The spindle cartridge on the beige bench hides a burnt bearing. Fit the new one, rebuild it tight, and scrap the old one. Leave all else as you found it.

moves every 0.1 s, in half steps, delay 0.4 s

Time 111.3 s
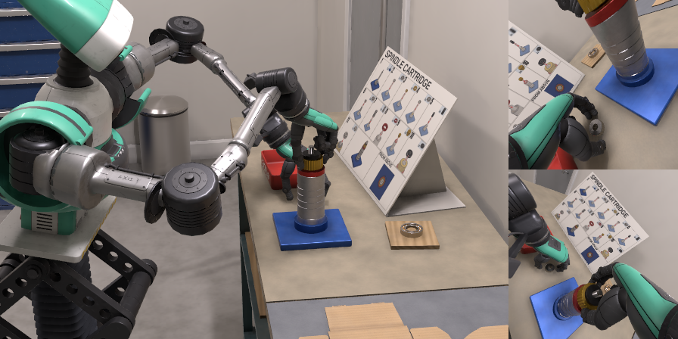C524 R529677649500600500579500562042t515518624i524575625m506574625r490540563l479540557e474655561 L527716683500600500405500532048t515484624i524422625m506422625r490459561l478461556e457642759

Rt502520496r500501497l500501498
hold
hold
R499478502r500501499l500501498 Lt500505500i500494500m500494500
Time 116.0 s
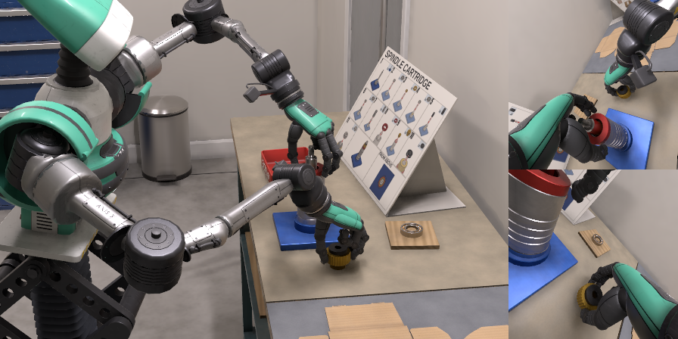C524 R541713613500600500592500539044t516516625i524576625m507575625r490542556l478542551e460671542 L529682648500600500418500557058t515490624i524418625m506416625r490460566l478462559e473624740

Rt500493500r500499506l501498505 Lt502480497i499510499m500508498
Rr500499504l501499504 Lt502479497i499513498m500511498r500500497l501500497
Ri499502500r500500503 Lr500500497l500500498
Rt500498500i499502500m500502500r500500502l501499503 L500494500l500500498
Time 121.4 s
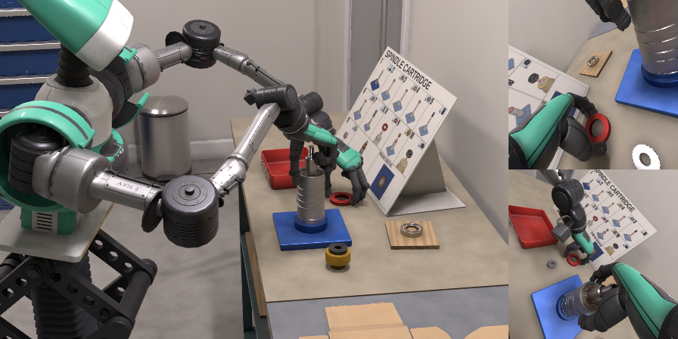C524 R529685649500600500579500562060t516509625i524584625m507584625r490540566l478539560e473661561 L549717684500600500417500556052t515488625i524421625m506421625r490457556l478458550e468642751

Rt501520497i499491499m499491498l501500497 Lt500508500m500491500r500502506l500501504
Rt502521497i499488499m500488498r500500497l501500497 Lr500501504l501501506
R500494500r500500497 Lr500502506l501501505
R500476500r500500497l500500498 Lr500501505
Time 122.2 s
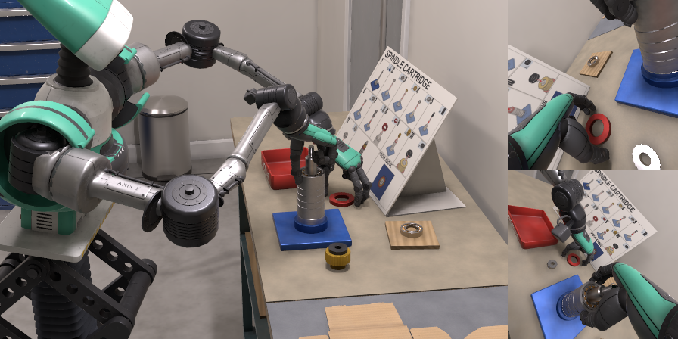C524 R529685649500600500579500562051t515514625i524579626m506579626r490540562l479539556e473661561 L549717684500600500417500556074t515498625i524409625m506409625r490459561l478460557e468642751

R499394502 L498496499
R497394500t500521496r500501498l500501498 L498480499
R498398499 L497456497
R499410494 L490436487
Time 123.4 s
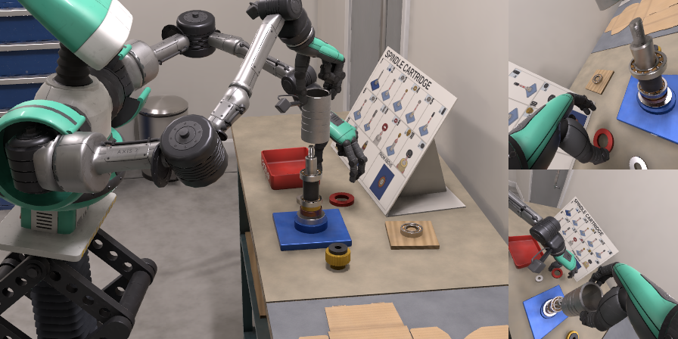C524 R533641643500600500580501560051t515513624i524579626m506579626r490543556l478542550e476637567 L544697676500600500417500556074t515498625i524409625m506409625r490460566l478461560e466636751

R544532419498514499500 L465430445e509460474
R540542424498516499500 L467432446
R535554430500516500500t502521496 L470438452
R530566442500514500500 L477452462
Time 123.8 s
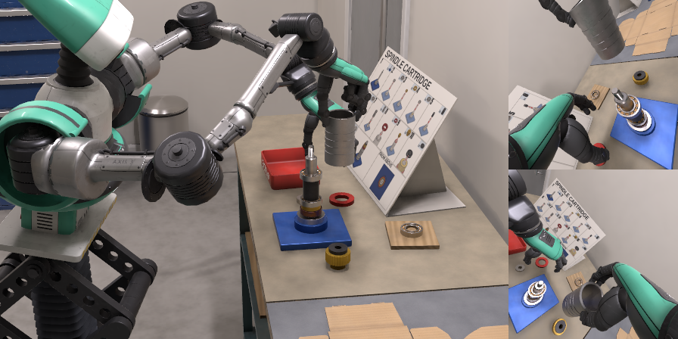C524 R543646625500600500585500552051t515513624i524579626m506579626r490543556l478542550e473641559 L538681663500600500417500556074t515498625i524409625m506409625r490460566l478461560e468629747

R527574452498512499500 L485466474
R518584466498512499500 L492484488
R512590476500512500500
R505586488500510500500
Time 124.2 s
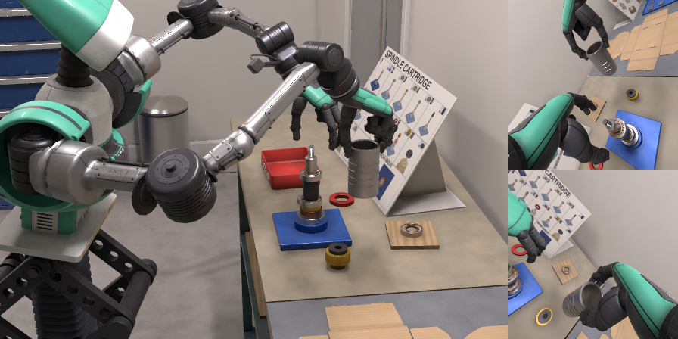C524 R553656609500600500591500542051t515513624i524579626m506579626r490543556l478542550e471646552 L531667651500600500418500557074t515498625i524409625m506409625r490460566l478461560e471621742

R501580496500508500500
R498560499500506497500
R497540500498506499500
R497516500
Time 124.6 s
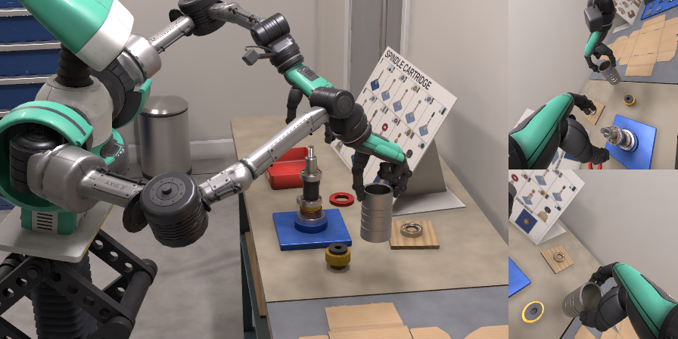C524 R558675600500600500594500533051t516513624i524579626m506579626r490543556l478542550e468654548 L529662648500600500418500557074t515498625i524409625m506409625r490460566l478461560e471619739

R499500502
hold
hold
L497498500
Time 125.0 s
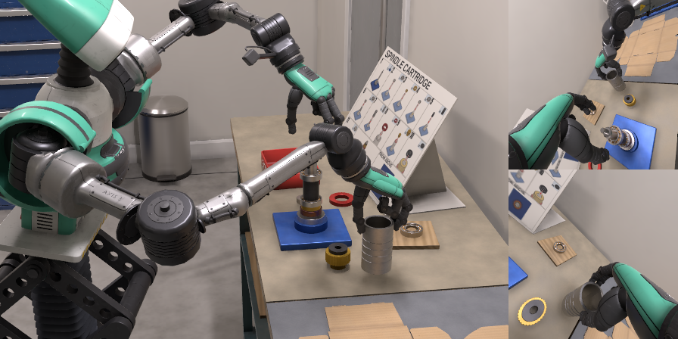C524 R558690599500600500596500528051t516513624i524579626m506579626r490543556l478542550e466660546 L529663648500600500418500557074t515498625i524409625m506409625r490460566l478461560e471619739

hold
L496496502
R496492502
hold
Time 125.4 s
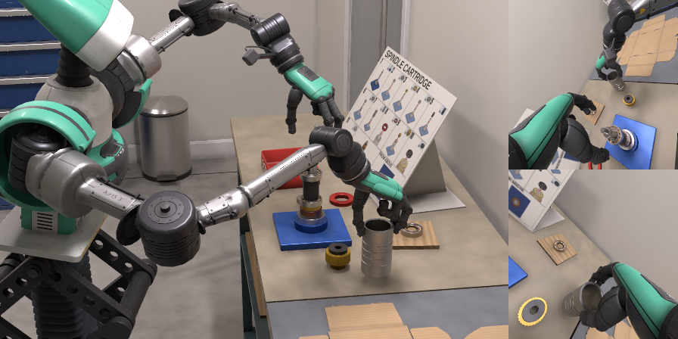C524 R558691600500600499596500528051t516513624i524579626m506579626r490543556l478542550e466661546 L529663648500600500418500557074t515498625i524409625m506409625r490460566l478461560e471619739

hold
R500496500
R500498500 L497502500t500498500i499503500m500503500
R499512502 L497518500t500496500i499505500m500505500
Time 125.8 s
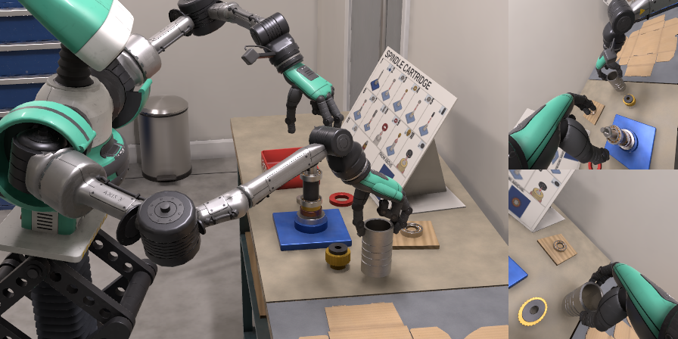C524 R558691600500600499596500528051t516513624i524579626m506579626r490543556l478542550e466661546 L529662648500600500418500557074t515498625i524409625m506409625r490460566l478461560e471619740

R497526500 L500536500i500505500
R497528500 L502550501t500496500
R500518500 L500560500m500502500e506516502
L497562500t500491500i500505500m500505500r500500498l500500498e504512501
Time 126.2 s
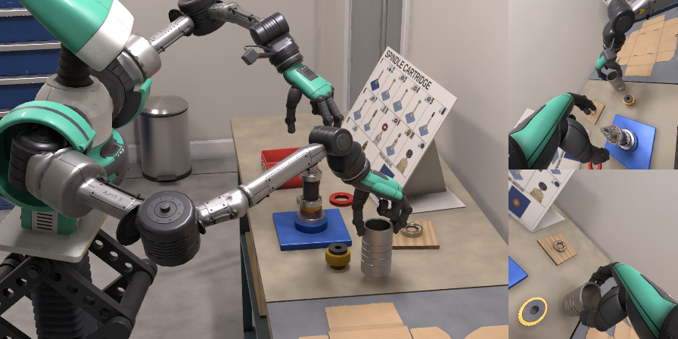C524 R558691600500600500596500528051t516513624i524579626m506579626r490543556l478542550e466661546 L529662648500600500418500557074t515498625i524409625m506409625r490460566l478461560e471619740

R497500500 L497558500t500499500i500501500m500501500r500501500l501500500
L500550500i500499500m500499500r500500501
L502536501r500500501l500500501
L500518500
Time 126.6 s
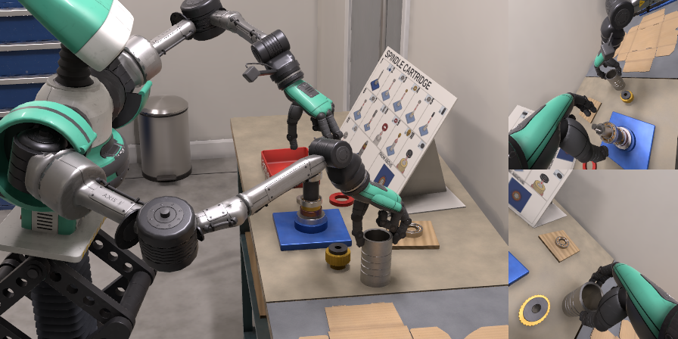C524 R558697600500600500596500528051t516513624i524579626m506579626r490543556l478542550e465663546 L529673648500600500418500557065t515494625i524414625m506414625r490460566l478461560e472622740

hold
hold
hold
hold
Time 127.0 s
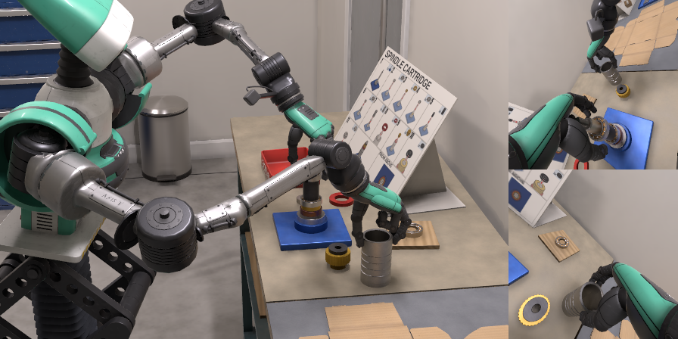C524 R558697600500600500596500528051t516513624i524579626m506578626r490543556l478542550e465663546 L529684648500600500418500557062t515492625i524415625m506415625r490460566l479461560e474626740

hold
hold
L502500501
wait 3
R499500502t500511499i499494499m500494498 Lt500495500i500506500m500506500
Rt500499500i500499500m500499500 Lt500489500i500511500m500511500
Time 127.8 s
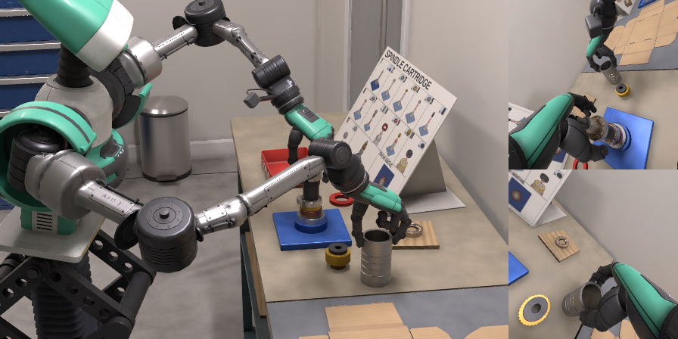C524 R558697600500600500596500528051t516513624i524579626m506579626r490543556l478542550e465663546 L529685648500600500418500557063t515492625i524414625m506414625r490460566l478461560e474626740

R499498502i500501500m500501500 Lt500488500i500512500m500512500
Rt500499500i500502500m500502500 Lt500489500i500512500m500512500
Rt500499500i500502500m500502500 Lt500490500i500505500m500505500
Rt500498500i500503500m500503500 Lt500500499i499501500m500500499
Rt500492500i500508500m500508500r500499504l501498503 Lt501492498i499504499m500503498r500500499l501500499
Rt500491500i500510500m500510500l500499503 Lt502485496i499508498m500507497r500500497l501500497
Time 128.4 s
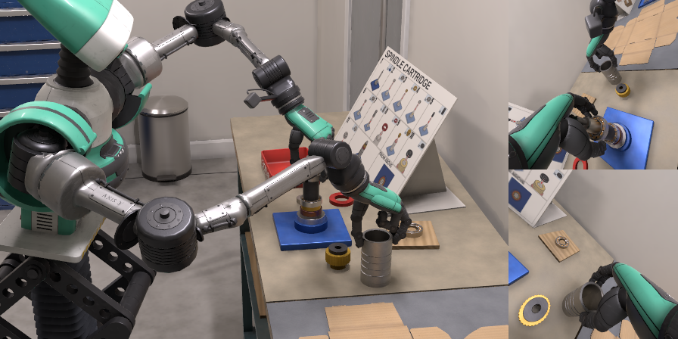C524 R558697600500600500596500528053t515511624i524579626m506579626r490543556l478542550e465663546 L529685648500600500418500557049t515486625i524422626m506422625r490460566l478461560e474626740

Rt500493500r500498507l501498506 Lt502480496i499511498m500509498
Rt500497500l500499503 Lm500509498r500500497l501500497
Ri499501500r500500504 Lt502480496i499512498m500510498r500500497l501500497
Rr500500502l500500502
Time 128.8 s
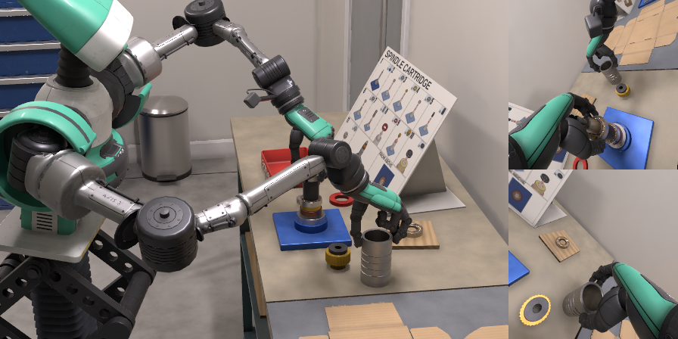C524 R558697600500600500596500528061t515508624i524584626m506584626r490543556l478542551e465663546 L529685648500600500418500557041t515483624i524426626m506427625r490460566l478461560e474626740

R501500498t500501500r500500502 Lr500500497l500500498
Lr500500497l500500498
Rr500500502l501500502
Lr500499498l500499498
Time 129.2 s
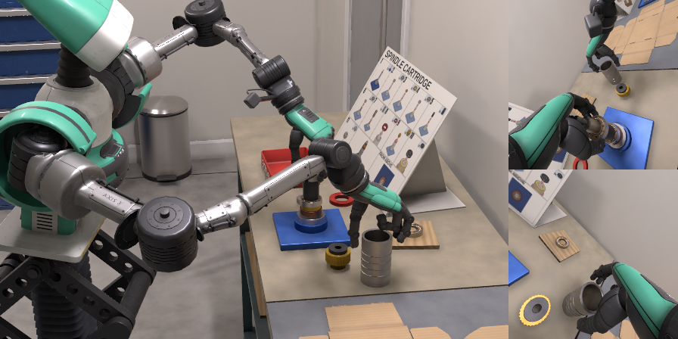C524 R558697600500600500596500528075t515501624i524591626m506592626r490541563l478540556e465663546 L529685648500600500418500557039t515481624i524427626m506428625r490460562l479461556e474626740

hold
Rr500499500
L497486500r500499499l500499499
L497464500
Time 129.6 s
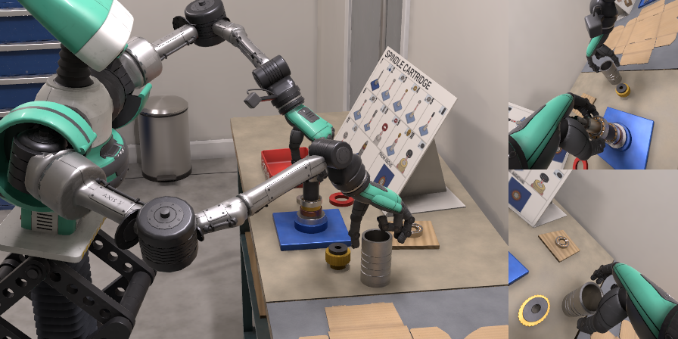C524 R558697600500600500596500528075t515502624i523592626m506592626r490541566l478540559e465663546 L529685648500600500418500557039t515482624i524427626m506428625r490460559l479461553e474626740

L498438499
L498418499r499499499l500499499e490470497
L494414501
L493422505
L490448518502502501500
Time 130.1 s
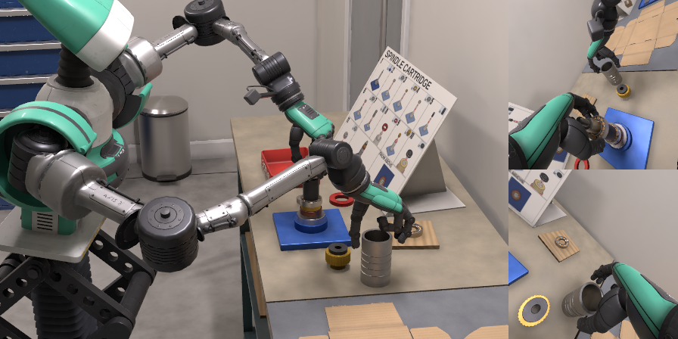C524 R558697600500600500596500528075t515502624i523592626m506592626r490540566l479540559e465663546 L529682648500600500418500557039t515481624i524427626m506428625r490459557l478459551e473625740

L481478536500506500500
L469504555500508500500
L460522573500510500500
L456532581499512502500
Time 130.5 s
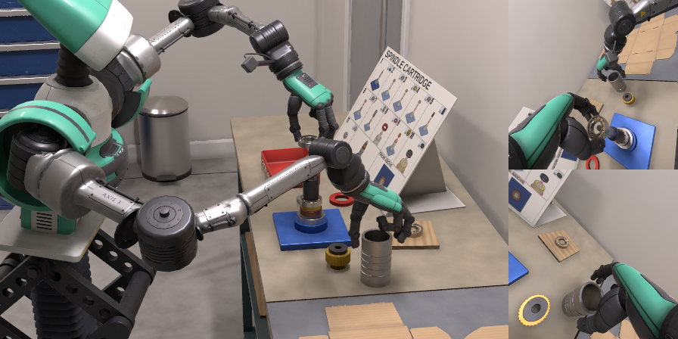C524 R558697600500600500596500528075t515502624i523592626m506592626r490540566l479540559e465663546 L528664648500600500418500557039t515481624i525427626m506428625r490458556l478458551e471620740

L455536582500512503500
L456542578502512501500
L459554570502514501500
L467568561502514501500
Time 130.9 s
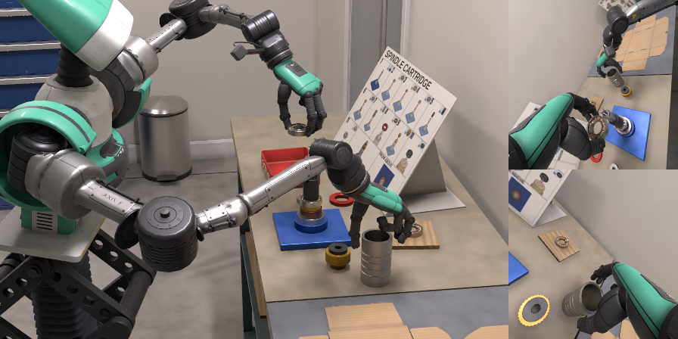C524 R558697600500600500596500528075t515502624i523592626m506592626r490540566l479540559e465663546 L522664660501600500421501561039t515481624i525427626m506428625r490458556l478458551e463625750

L473580551500514500500
L481588536500512500500
L488594521502512501500
L494594510502510501500
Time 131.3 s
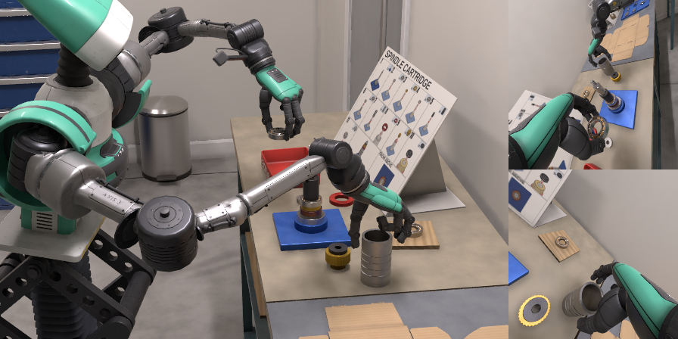C524 R558697600500600500596500528075t515502624i523592626m506592626r490540566l479540559e465663546 L513673676501600500427500568039t515481624i525427626m506428625r490458556l478458551e448638763

L499592504500510500500
L502578501500508500500
L500556500500506500500
L498530499500504500500
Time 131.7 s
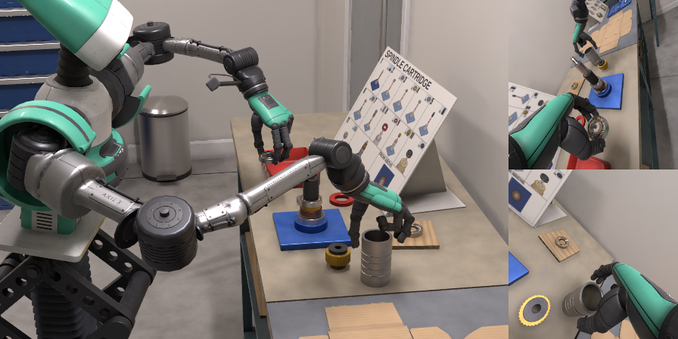C524 R558697600500600500596500528075t515502624i523592626m506592626r490540566l479540559e465663546 L508692685500600500434500575039t515481624i525427626m506428625r490458556l478458551e437646767

L499512502
hold
L500498500
hold
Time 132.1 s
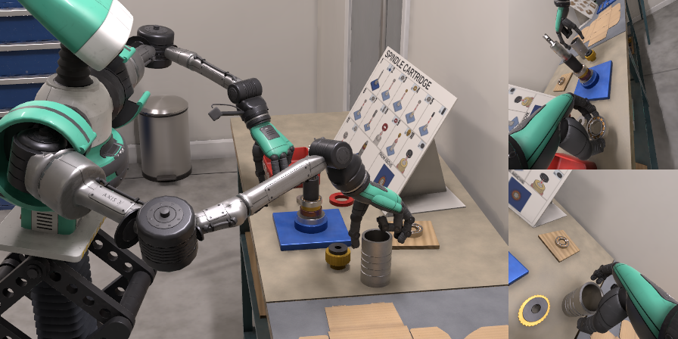C524 R558697600500600499596500528075t515502624i523592626m506592626r490540566l479540559e465663546 L508709685500600500439500579039t515481624i525427626m506428625r490458556l478458551e438648767

L498508499
L500524500
L500530500t503480496i498512497r500499499
L500524500
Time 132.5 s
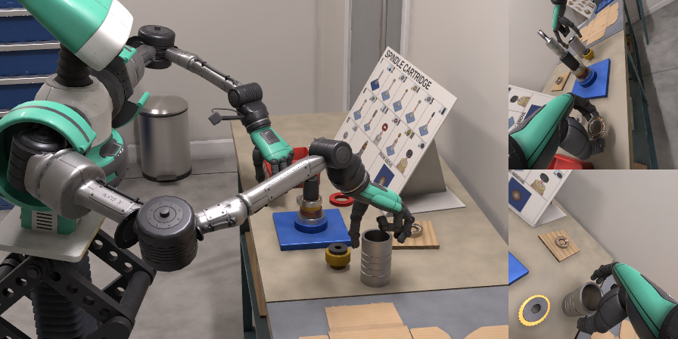C524 R558697600500600499596500528075t515502624i523592626m506592626r490540566l479540559e465663546 L508711685500600500440500580039t515481624i525427626m506428625r490458556l478458551e439648767

L500516500
hold
hold
hold
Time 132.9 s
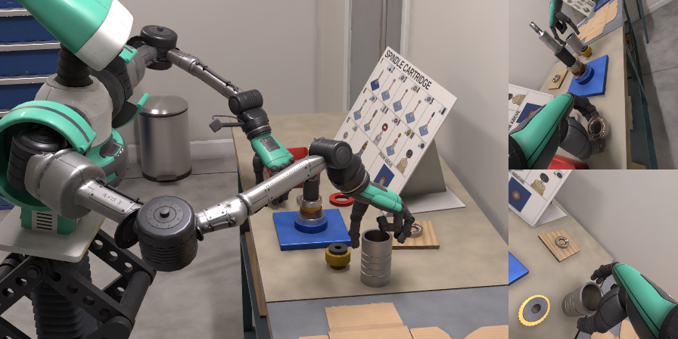C524 R558697600500600499596500528075t515502624i523592626m506592626r490540566l479540559e465663546 L508716685499600500440500580039t515482624i524427626m506428625r490458556l478458551e440648767

L499502502t502484497i499508498m500506498
R500500500 L499500502t500495499i500503499m500502499
Lt500501500i500499500m500499500
Lt500501500i500499500m500499500
Lt500502500i500498500m500498500
Lt500502500i500498500m500497500
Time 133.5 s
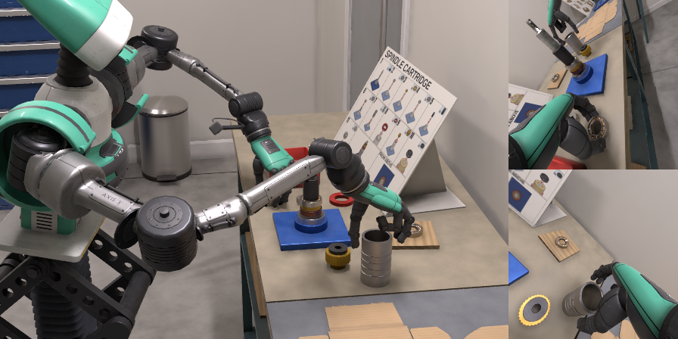C524 R558697600500600500596500528075t515502624i523592626m506592626r490540566l479540559e465663546 L508717685500600500440500580039t516482624i524427625m506429625r490457556l478458550e440649767

Lt500505500i500494500m500492500r500501502l500501501
Lt500511500i499487500m500487500l501503503
Lt499512500i499486500m500487500r500500505l500501504
Lt500506500i499488500m500490500r500501504l500501503
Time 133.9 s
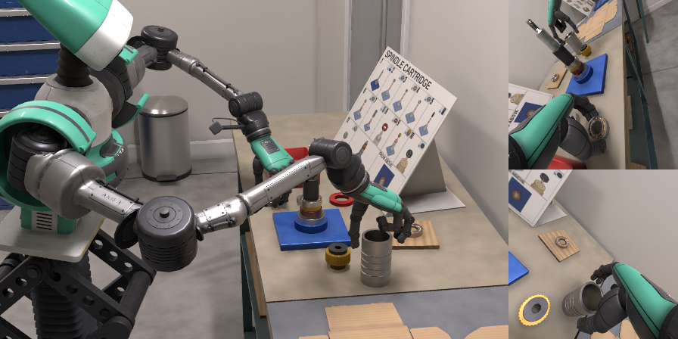C524 R558697600500600500596500528075t515502624i523592626m506592626r490540566l479540559e465663546 L508717685500600500440500580043t516484624i524425625m506427625r490457556l478458550e440649767

Lt500499500i500498500m500494500r500501507l501501506
Li500503500l501501504
L498486499r500501504l501500504
L498462499i500503500r500500502
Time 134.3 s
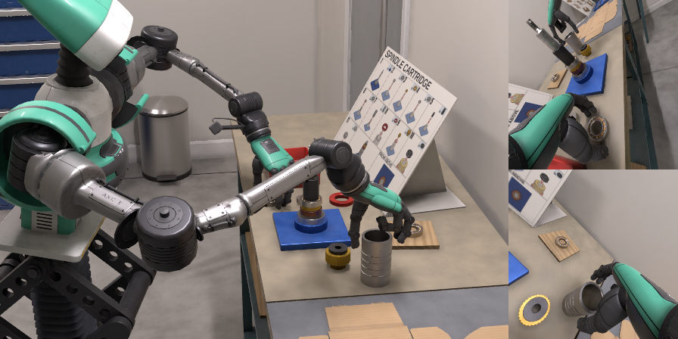C524 R558697600500600500596500528075t515502624i523592626m506592626r490540566l479540559e465663546 L508717685500600500440500580067t515495624i523412625m506414625r490458559l478460554e440649767

L501436498500496500500m500503500
L503414497500492500500m500504500
L518408491500488500500
L541416479500486500500
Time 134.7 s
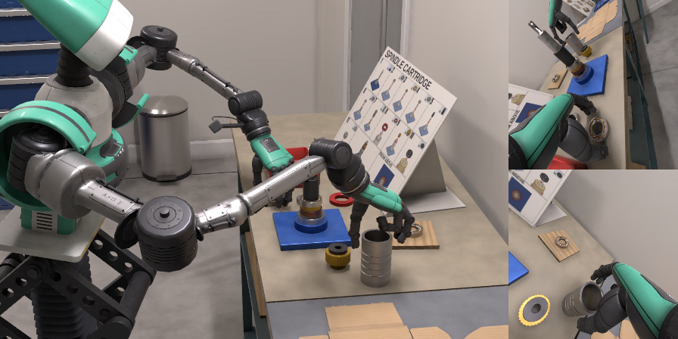C524 R558697600500600500596500528075t515502624i523592626m506592626r490540566l479540559e465663546 L508715685499600500439500580066t515493624i523413625m506410625r490460565l479461559e439649767

L561426468500486500500
Re498500499 L573434459500488500500e576458465
L569436451500488500500
L559434442500486500500
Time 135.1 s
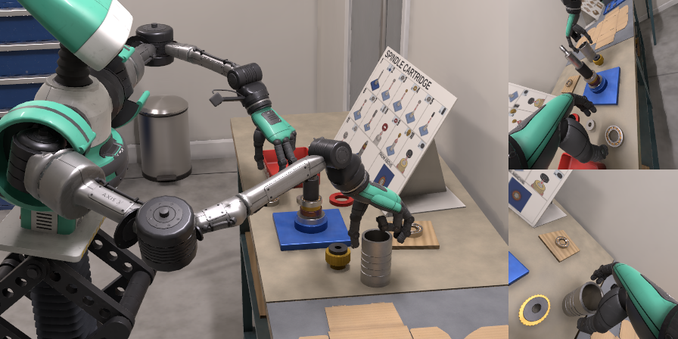C524 R558697600500600499596500528075t515502624i523592626m506592626r490540566l479540559e465663546 L511697684500600500434500575064t515493624i523414625m506414625r490459566l479461559e439647767

L539434431500486497500
L518434422500486497500
L504438417500488500500
L495444418500488500500e542454444
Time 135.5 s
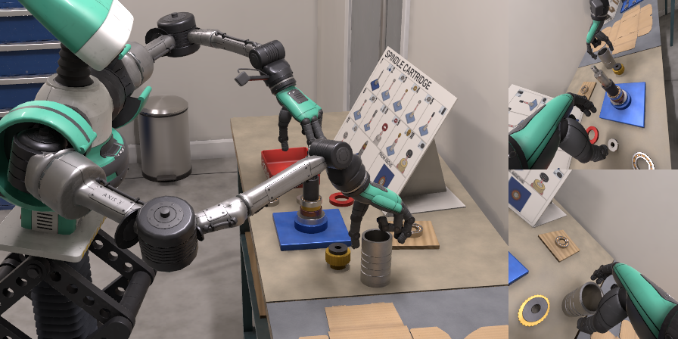C524 R558697600500600499596500528075t515502624i523592626m506592626r490540566l479540559e465663546 L526682675499600500427499568064t515493624i523414625m506414625r490459566l479461559e454639760

L492454431500490497500e527454452
L493464450500494497500e519468461
L496478471500496500500
L499492489
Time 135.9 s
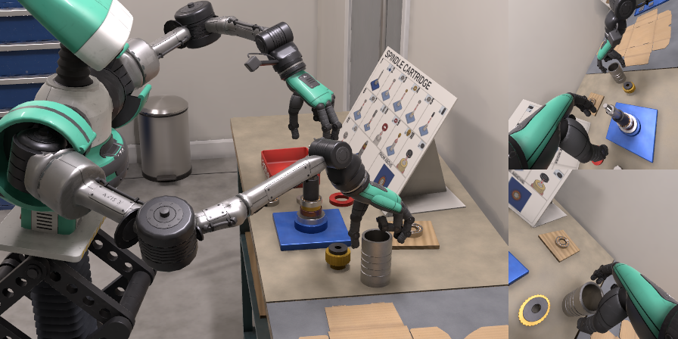C524 R558697600500600499596500528075t515502624i523592626m506592626r490540566l479540559e465663546 L530669657499600500421499561064t515493624i523414625m506414625r490459566l479461559e468630748

L498498499
hold
hold
L500522500t500495500i500505500m500505500
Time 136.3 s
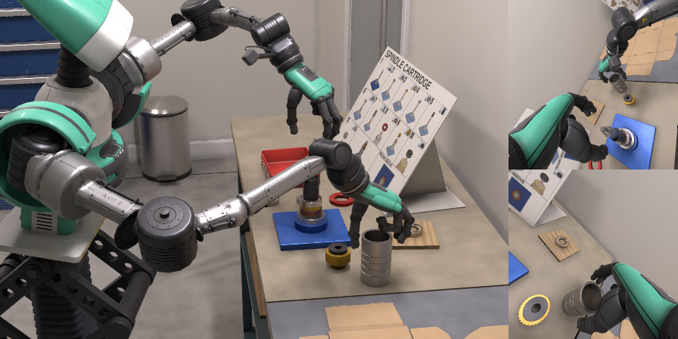C524 R558697600500600500596500528075t515502624i523592626m506592626r490540566l479540559e465663546 L529662648500600500418500557064t515493624i523414625m506414625r490459566l479461559e473622740

L500544500
L502562501i500505500m500505500
L502570501t500499500i500501500m500501500
L500572500t500492500i500504500m500504500r500500499l500500499e503518505
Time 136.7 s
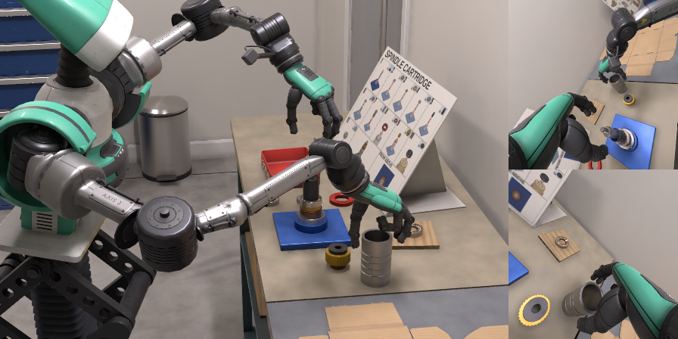C524 R558697600500600500596500528075t515502624i523592626m506592626r490540566l479540559e465663546 L529663648500600500418500557063t515492624i523414625m506414625r490459566l479461559e473622740

L500568500t500499500i500501500m500501500r500501500l500501500
L500556500t500492499i500505499m500505499r500500499l500500499
L500542500t500502500i500499500m500500501r500500501l500500501
L500522500i500499500m500499500
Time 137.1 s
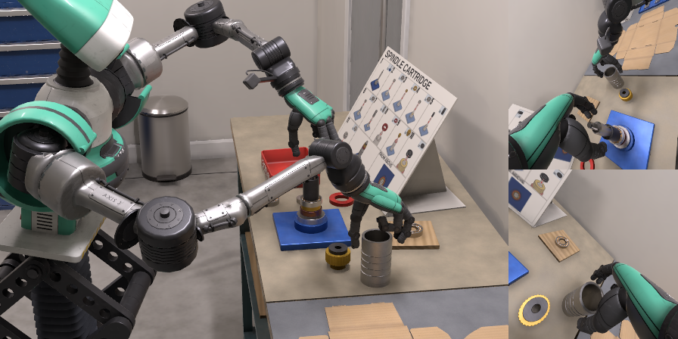C524 R558697600500600500596500528075t515502624i523592626m506592626r490540566l479540559e465663546 L529677648500600500418500557054t515488624i523419625m506419625r490459566l479461559e474627741

hold
L499500502m500499500
hold
Lt500497500i500503500m500503500
